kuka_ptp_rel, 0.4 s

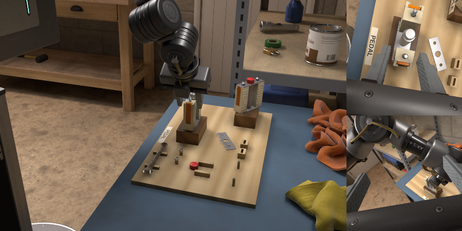R joints 102 44 -53 142 -50 -9 -36, 399 -36 497, 36 90 -23, 91 -40 -15, 110. L joints 111 -8 -142 79 -72 32 87, 547 186 126, -11 49 -87, 97 23 0, 40. Torso joints 765. Base. Camera 963 -623 558, -44 77 -46, 87 50 1

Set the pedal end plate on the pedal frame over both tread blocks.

R: PTP_REL {A1 0.05, A2 -0.19, A3 -0.07, A4 -0.15, A5 -0.07, A6 -0.05, A7 -0.02}
L: PTP_REL {A1 7.59, A2 2.94, A3 1.22, A4 9.44, A5 4.24, A6 -6.48, A7 -10.73}
